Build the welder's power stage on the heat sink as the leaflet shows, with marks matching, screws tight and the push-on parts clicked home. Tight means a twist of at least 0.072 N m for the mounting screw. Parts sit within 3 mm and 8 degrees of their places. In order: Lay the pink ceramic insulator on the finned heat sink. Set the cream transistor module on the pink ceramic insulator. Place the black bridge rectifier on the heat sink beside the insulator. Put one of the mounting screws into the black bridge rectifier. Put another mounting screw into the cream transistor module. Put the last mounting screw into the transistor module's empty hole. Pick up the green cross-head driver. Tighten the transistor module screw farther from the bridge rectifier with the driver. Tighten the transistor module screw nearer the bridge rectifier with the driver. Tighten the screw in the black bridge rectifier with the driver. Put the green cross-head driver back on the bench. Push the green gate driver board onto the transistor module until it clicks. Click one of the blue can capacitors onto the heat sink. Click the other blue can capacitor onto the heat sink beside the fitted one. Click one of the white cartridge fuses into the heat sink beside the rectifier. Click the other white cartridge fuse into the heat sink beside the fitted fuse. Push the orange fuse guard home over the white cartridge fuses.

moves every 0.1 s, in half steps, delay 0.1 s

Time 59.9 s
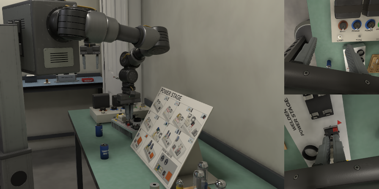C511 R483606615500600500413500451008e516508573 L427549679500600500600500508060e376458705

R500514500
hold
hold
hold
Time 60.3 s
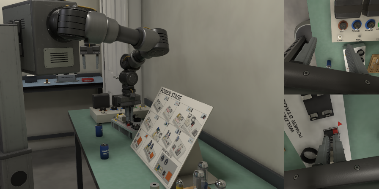C511 R483608615500600500413500451008e516510573 L427549679500600500600500508060e376458705

R500500500500500500510
R500500500500500500509
hold
hold
hold
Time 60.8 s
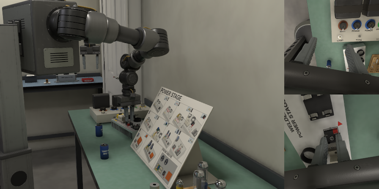C511 R483608615500600500413500451017e516510573 L427549679500600500600500508060e376458705

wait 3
R503482500500504500517
R511466503500508500500
R538462512500522500500e513468491
R566476519500540500500e513478488
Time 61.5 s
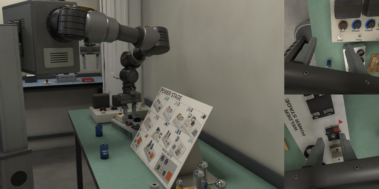C511 R485605616500600500411500454034e517508573 L427549679500600500600500508060e376458705

R595492527500562500500e514492482
R607504532500580500500e508506488
R614512534500590500500
R610518535500590500500
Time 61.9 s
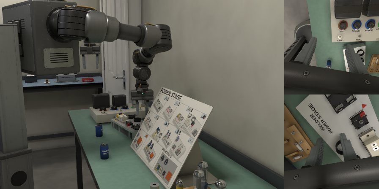C511 R505603622500600500400500504034e519506570 L427549679500600500600500508060e376458705

R602526532500580500500
R592532530501566499500
R564540520501544499500
R536542510501526499500
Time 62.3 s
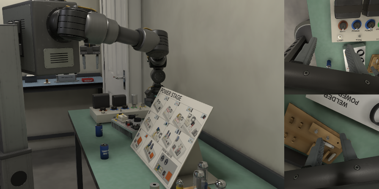C511 R522608627500600500411500545034e516511573 L427549679500600500600500508060e376458705

R511530503
R504512502
R500502503501500499500
hold
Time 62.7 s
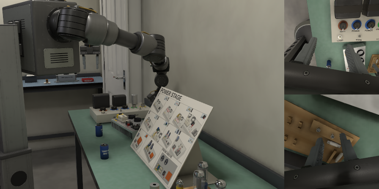C511 R525613628500600500414500552034e513515575 L427549679500600500600500508060e376458705

hold
hold
R499510499500500500490
R499522499
R499530499
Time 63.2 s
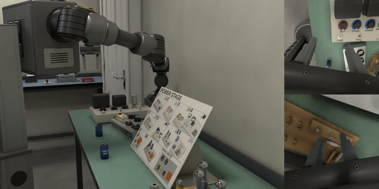C511 R524614628500600500414500552034e513516575 L427549679500600500600500508060e376458705

R500526500
R500516500
hold
hold
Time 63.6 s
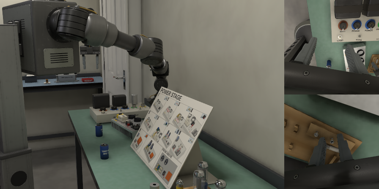C511 R524618628500600500414500552024e510519576 L427549679500600500600500508060e376458705

R500500497500500500476
hold
R500500500
hold
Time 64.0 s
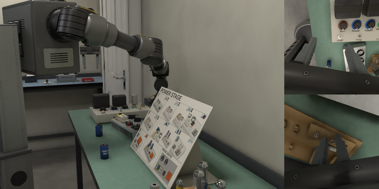C511 R524619628500600500414500552010e510519576 L427549679500600500600500508060e376458705

hold
hold
hold
hold
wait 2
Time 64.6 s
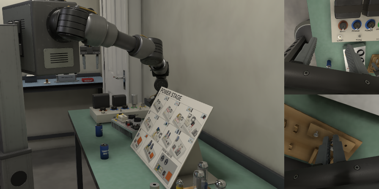C511 R524619628500600500414500552008e510519576 L427549679500600500600500508060e376458705

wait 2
R499476499500498500500
R493452498500492500500
R476426497500478500500e534442480
R448420493500462500500e534436480
R421424490500448500500
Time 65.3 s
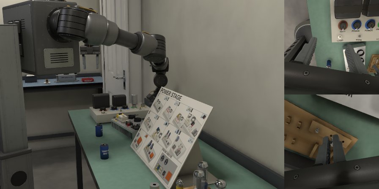C511 R523611628500600500411500546008e514514574 L427549679500600500600500508060e376458705

R400436491499436501500
R389450490499428501500
R383460490497424500500
R382474488499426501500
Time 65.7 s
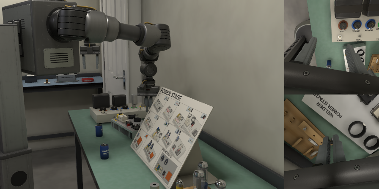C511 R503597626501600501400501503008e517502573 L427549679500600500600500508060e376458705

R384488489499432501500e476484536
R403512491499444501500
R424536493500456500500
R453550496500472500500
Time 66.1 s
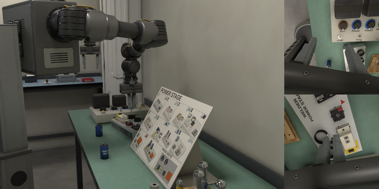C511 R482596624501600500408500461008e512502579 L427549679500600500600500508060e376458705

R480550499500484500500
R497534500
hold
hold
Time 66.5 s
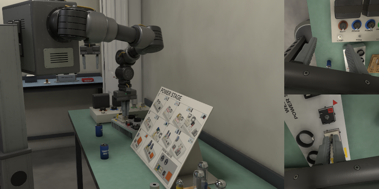C511 R478604624500600500412500452008e510507581 L427549679500600500600500508060e376458705

hold
R501498499
R503498497500498500500
R503502497
